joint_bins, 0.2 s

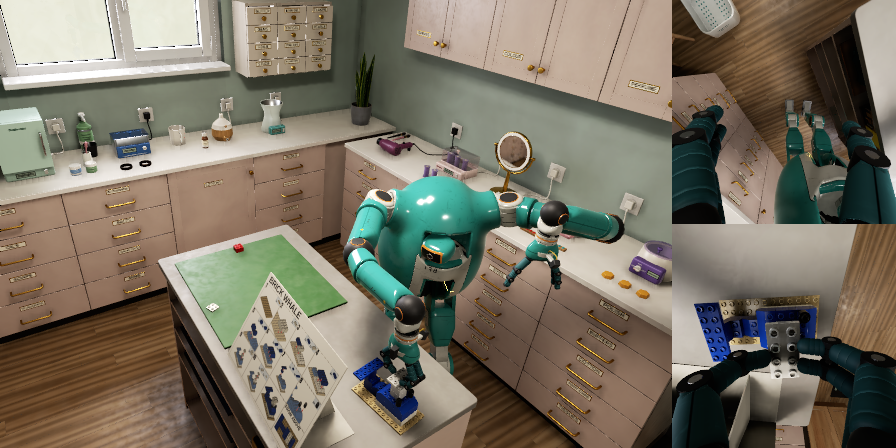R joints 96 43 -63 47 86 -97 -13, 631 -242 126, -2 0 -100, 80 61 -1, 25, tips 0 -22 129, 12 21 130, -12 21 130. L joints 99 66 -50 111 -70 110 -18, 399 184 266, 0 0 -100, 0 -100 0, 126, tips 0 75 145, 12 -74 147, -12 -74 147. Torso joints 467. Base. Camera 1511 -511 1105, -86 8 -50, 6 100 5

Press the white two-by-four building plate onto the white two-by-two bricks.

127 124 127 122 127 130 125 21 128 128 128 128 128 128 128 128 128 128 128 128 128 128 128 128 255 128 128 128 128 128 128 128 128 128 128 128 128 128
